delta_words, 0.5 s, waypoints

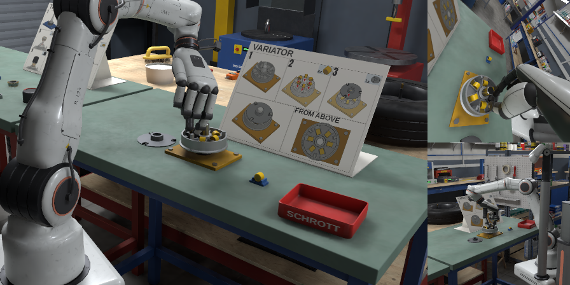R -34 430 1236, -19 98 -9, 48 1 -88, 3, tips 30 46 177, 30 84 178, 8 57 91, -14 57 93, -30 55 85. Base. Camera 1376, 2 36 93, 100 -6 0

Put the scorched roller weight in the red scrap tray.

R down 15 near 1 tipaway 0 close 1t500500500i500500501m500500500r500500499l500500500
